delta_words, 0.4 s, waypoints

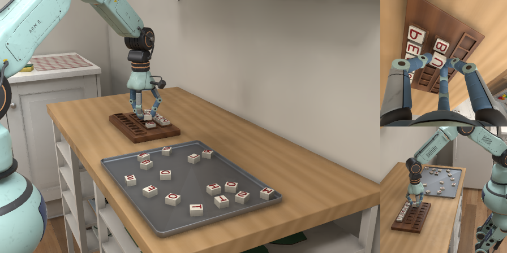R -164 430 1351, -1 100 -1, -92 -1 -39, 20, tips 0 -34 147, 8 6 147, -9 6 147. Base. Camera 1377, 0 33 94, 100 1 0

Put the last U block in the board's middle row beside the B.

R down 4 away 5 ccw 3 close 15t500507498i497496498m503494497 B500500500
